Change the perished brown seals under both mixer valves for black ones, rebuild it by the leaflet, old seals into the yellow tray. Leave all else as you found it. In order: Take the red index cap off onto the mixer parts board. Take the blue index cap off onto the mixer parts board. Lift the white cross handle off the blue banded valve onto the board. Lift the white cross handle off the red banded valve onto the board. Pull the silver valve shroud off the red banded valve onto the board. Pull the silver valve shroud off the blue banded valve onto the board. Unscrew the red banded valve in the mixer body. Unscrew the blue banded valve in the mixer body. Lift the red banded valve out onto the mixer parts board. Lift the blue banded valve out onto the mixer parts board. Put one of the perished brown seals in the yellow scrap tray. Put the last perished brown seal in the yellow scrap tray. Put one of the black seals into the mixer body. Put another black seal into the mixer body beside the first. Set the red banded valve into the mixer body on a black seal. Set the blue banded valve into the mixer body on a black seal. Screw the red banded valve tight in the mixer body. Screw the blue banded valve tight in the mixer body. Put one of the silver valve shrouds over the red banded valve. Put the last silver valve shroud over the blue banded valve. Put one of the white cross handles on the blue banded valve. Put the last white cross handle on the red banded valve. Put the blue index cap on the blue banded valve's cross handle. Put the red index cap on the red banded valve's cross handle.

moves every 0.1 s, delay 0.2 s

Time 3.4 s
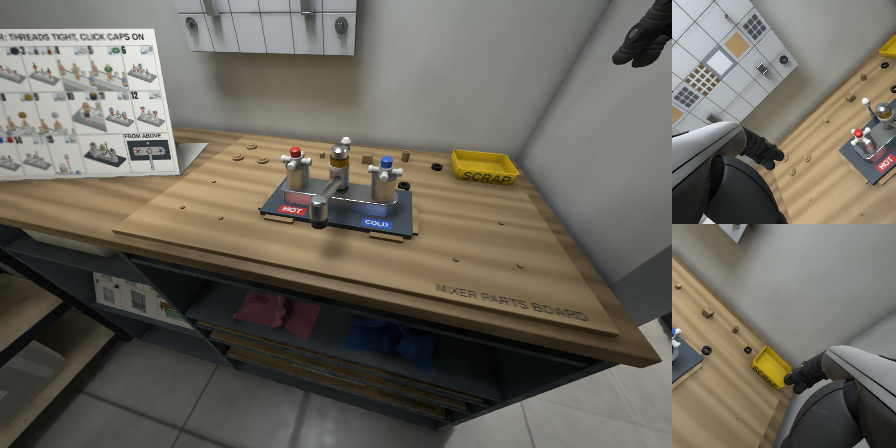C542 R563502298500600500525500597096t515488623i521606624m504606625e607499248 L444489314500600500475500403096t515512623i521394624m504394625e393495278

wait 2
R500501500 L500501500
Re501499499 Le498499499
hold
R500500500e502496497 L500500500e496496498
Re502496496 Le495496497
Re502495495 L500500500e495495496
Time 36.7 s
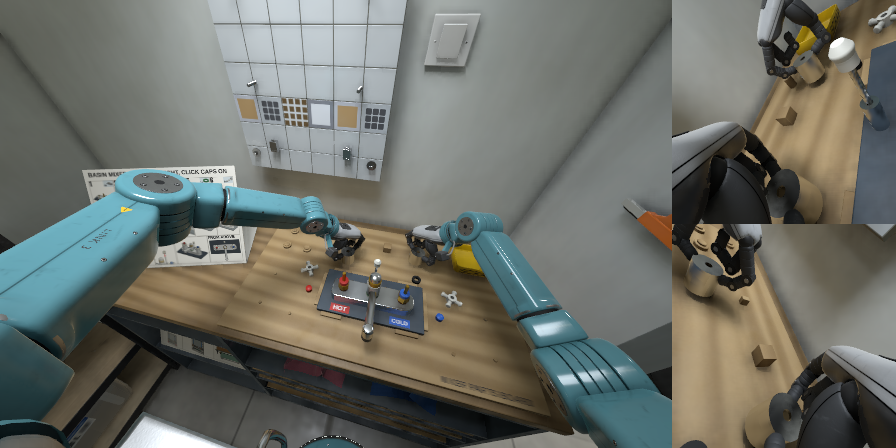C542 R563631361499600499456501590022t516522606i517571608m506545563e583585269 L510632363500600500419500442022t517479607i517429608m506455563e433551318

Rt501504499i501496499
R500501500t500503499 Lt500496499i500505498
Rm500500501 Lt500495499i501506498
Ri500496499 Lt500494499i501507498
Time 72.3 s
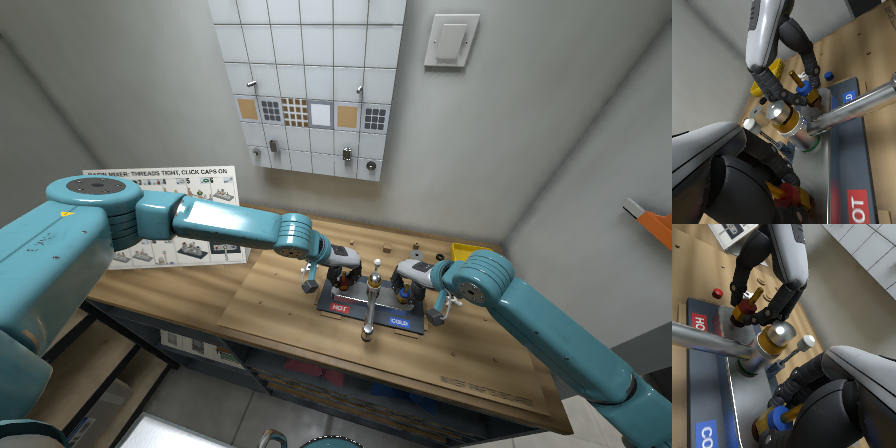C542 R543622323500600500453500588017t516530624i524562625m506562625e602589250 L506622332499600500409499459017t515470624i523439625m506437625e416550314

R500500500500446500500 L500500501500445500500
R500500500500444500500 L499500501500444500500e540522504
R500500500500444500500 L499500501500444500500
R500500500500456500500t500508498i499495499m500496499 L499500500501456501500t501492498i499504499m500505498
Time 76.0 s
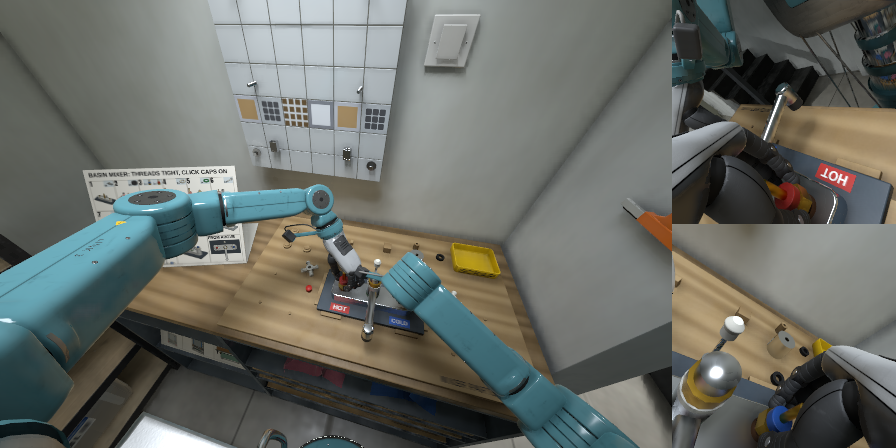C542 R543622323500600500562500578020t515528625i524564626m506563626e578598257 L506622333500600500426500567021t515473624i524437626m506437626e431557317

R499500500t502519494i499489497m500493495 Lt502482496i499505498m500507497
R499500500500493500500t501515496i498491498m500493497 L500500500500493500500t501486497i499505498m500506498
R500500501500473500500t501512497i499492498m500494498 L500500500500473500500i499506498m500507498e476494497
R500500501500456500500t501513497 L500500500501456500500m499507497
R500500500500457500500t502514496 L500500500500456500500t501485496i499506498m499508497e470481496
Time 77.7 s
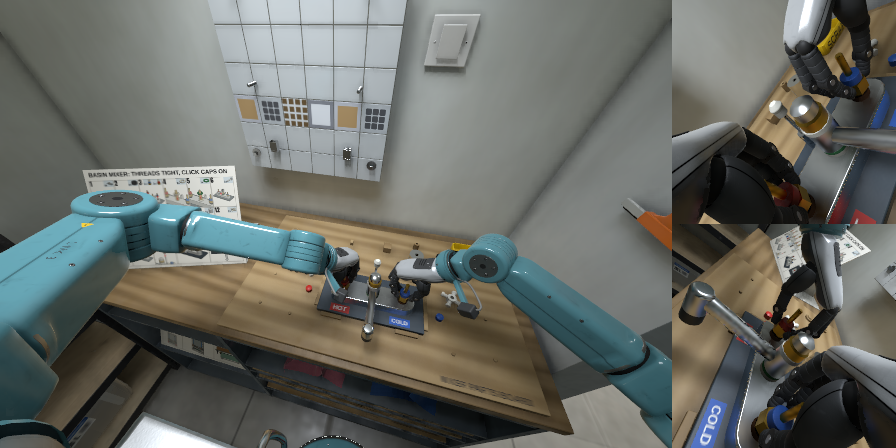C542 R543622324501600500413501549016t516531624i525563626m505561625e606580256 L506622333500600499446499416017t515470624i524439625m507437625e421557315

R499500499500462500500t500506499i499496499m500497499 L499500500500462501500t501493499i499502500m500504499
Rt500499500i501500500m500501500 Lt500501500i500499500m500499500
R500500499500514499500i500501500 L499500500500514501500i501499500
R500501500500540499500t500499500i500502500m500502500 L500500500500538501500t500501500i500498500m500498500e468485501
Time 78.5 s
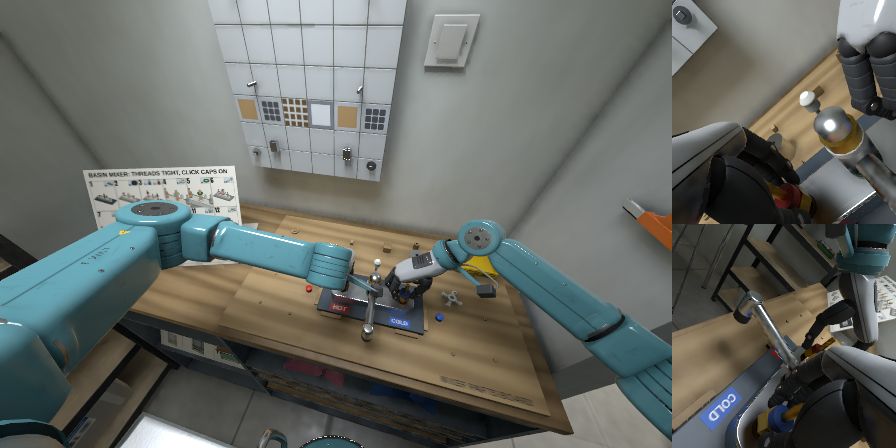C542 R543622324501600499403501523022t516528624i525565626m505564625e604578261 L506622333500600500473500404022t515473625i524436625m507435626e427561315

R499499500501547501500t499498500m501504500 L500500500499545499500e487472501
R499499500501538501500i499501500 L500499500499537498500t500501500i500499500
R500499501501532500500m500499500 L500499500500532499500e506472505
R500500500500531500500 L500500501500530500500
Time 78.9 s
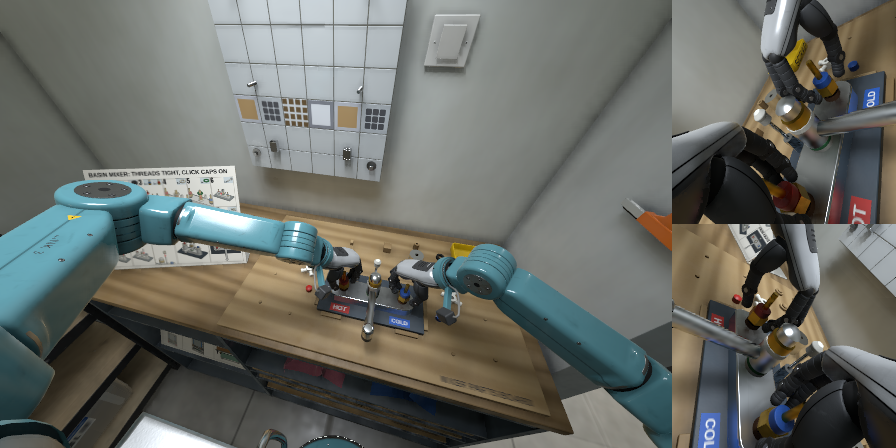C542 R543622323500600499440501580033t516523624i524571626m506571625e606584252 L506622332499600500419499441032t515477624i524430626m507429626e417550315

R500500500500530500500 L500499502500528500500
R499500500500529500500 L501499502500527499500e502512500
R499500500500528499500 L501500500500527499500e500529498
R499500500500531499500 L500501499500531500500e505534497
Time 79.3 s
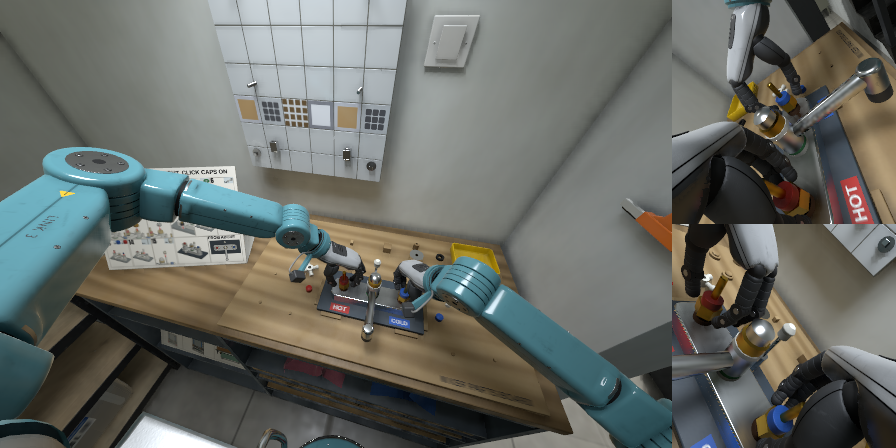C542 R543622323499600500490500600033t515523624i524571626m506571625e599591252 L506622333499600500401499489033t515478624i524429625m507429626e420541317

R500500500500541499500 L500500500500540500500
R500500500500544500500 L500499500500543500500
R499501500500527500500 L500500499500527499500
R499500500500509499500 L500500499500509500500
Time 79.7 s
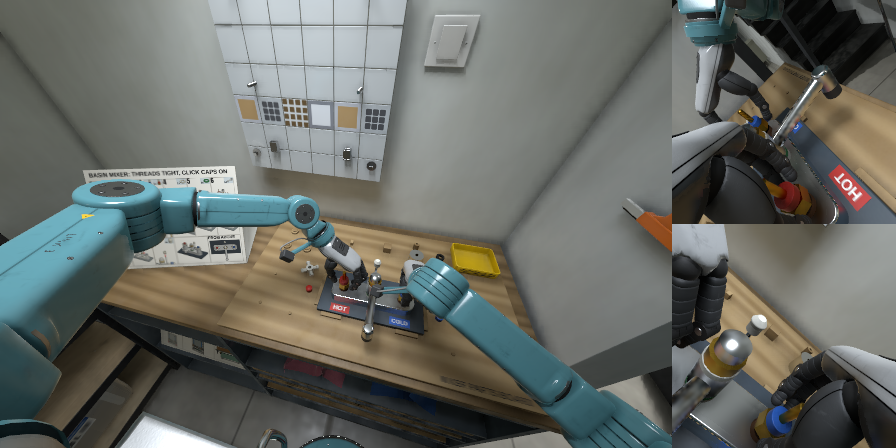C542 R543622324500600500539500592033t515523624i524571626m506571625e587596256 L506622333500600500407500536033t515478624i524429625m507429626e423554316

R500500499 L500500500
Rt500504500i500494500m500496500 Lt500496500i500504500m500505500
Rt500505500i500493500m500495500 Lt500495500i500505500m500506500
Rm500495500
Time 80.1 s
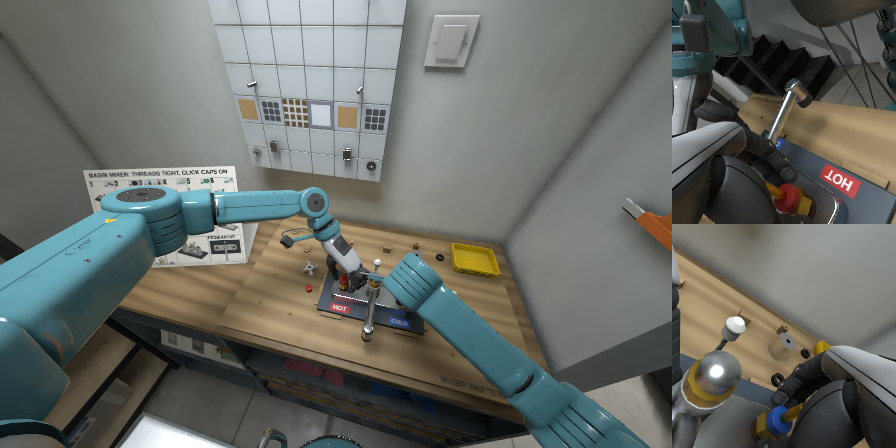C542 R543622323500600500561500579033t515523624i524571626m506571625e580597258 L506622333500600500418501557033t515478624i524429625m507429626e428556317

Rt500504500i500493499m500495500 Lt500496500i500505500m500506500
Rt500504500i500493499m500495500 Lt500496500i500505500m500506500
Rt500504500i500498500m500495500 Lt500496500i500505500m500506500
Rt500499500m500495500 Lt500501500i500505500m499501499
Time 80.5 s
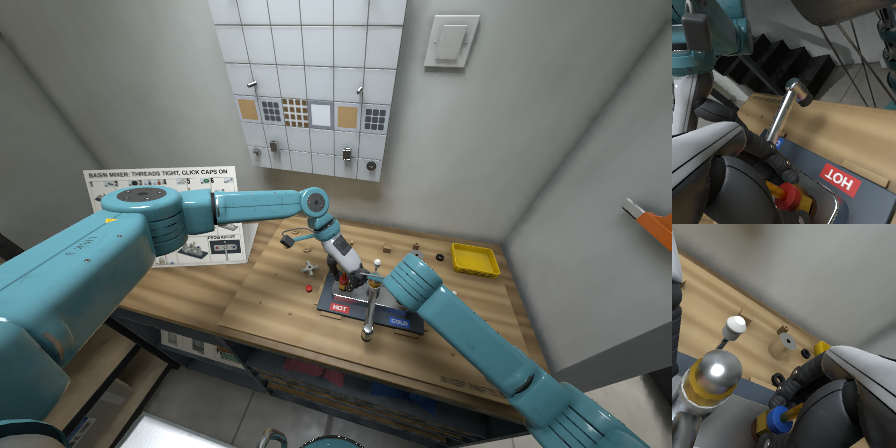C542 R543622323500600500560500580022t515528624i524565626m506565625e580597258 L506622333500600500418500557023t515473624i524435625m507435626e428556317

Rt500505499i499496499m500498499 Lt500498500i499501500m499503499
Rt501511497i499492498m500496498 Lt501491498i499503499m499506498
Rt501516496i499490497m500494497 Lt501485496i498505498m500509497
R500500500500493500500t501513496i499492497m500495497 L500500500500494500500i499506498m500508497
R500500501500473500500 L500501501500475500500t501486496i499506498m500509496
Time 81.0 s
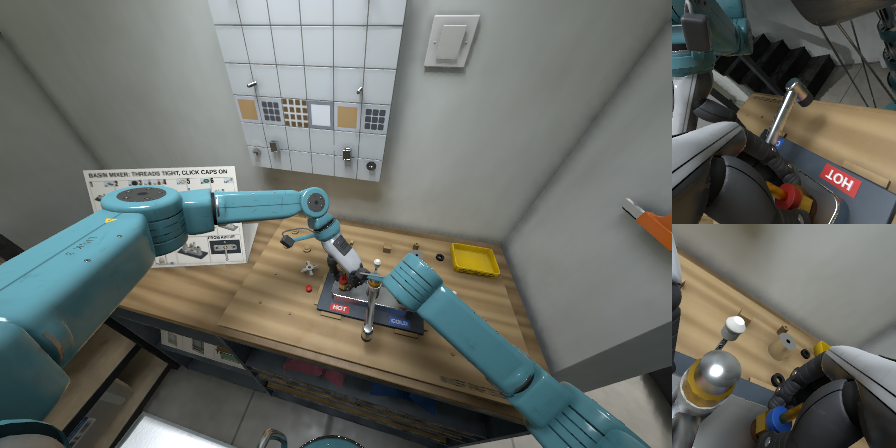C542 R543622323500600500560500580019t515529625i524563626m506562626e580597258 L506622333500600500418500557019t515472625i524438626m506438626e428556317

R500500500500457500500e541489489 L500500501500461500500e472486496
R500500500500457500500t501513496 L499500500500460500500t501485496i499507498
R500500500500462501500t501514496i498491498m500494498 L499501501500465500500t501483495i499508498m499510496e487478500
R500499500500465501500t501516495i498490497m500493497 L499501500500468500500t501481494i498509497m499511495e491485499
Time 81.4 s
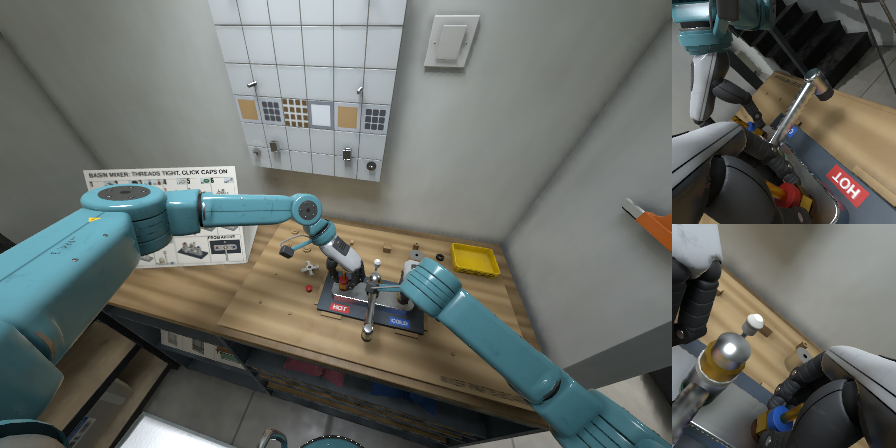C542 R543622324500600500530500596017t515530624i524563625m506562625e590595255 L506622333500600500404500529017t515471624i524439625m507438626e422553316

R500499500500466500500t502517495i498489497m500492497 L499501499500469500500e489505495
R500500500500465500500 L499501500500468500500i498508497e489520493
R500500500500464500500 L499501500500466500500
R500500500499458500500 L499501500500460500500
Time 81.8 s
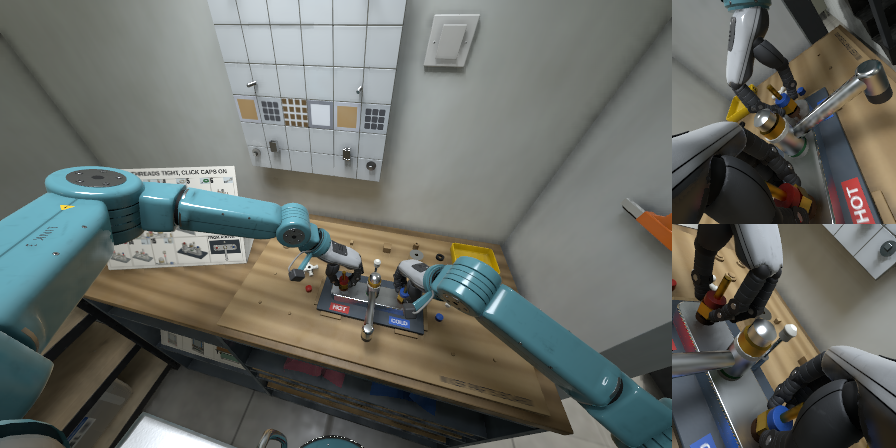C542 R543622323500600500476500597017t515530624i525563626m506562625e602589252 L506622332500600500402500481017t515471624i524440625m507438626e416548315

R500500500499450500500 L499500500500453500500
R500500499499446500500 L499500501500450500500
R500500499500446501500 L499500500500449500500e531521503
R500500499500445501500 L499500500500449501500
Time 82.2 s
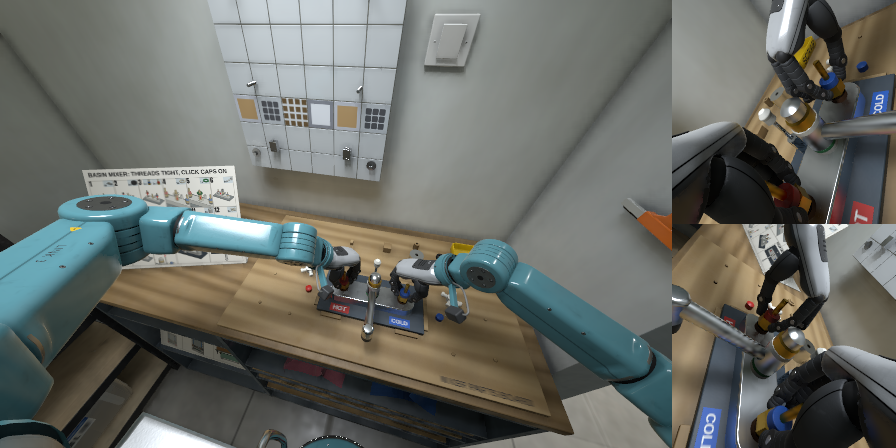C542 R543621323501600500424501564017t516530624i525562626m506562625e608580255 L506621332500600499429500430017t514470624i524439625m507437626e416558313

R500500499500447500500t501514496i498491497m500494497 L500500500500451501500t501485496i499507498m499510497
R500500499500465500500t500505499i499497499m500498499 L499500500501467501500t500494499i500503499m500504499
R500500499500488500500t500499500i500501500m500501500 L499500499501489501500t500501500i500499500m500499500
R500500499500517499500t500499500 L500500499500516501500i500498500m500498500e487492501
